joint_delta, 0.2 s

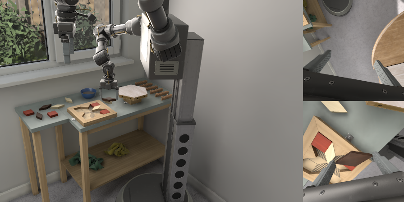R joints 73 42 -120 125 -61 -33 85, 314 -278 111, -1 0 -100, -99 11 1, 95. L joints -25 143 36 99 -80 46 131, 465 403 603, 0 0 -100, 0 100 0, 110. Torso joints 893. Base. Camera 336 1384 892, -17 -89 -43, -99 16 6

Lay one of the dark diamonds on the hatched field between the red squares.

R492463517389531552358495 L502500501502499501501500 B500500500
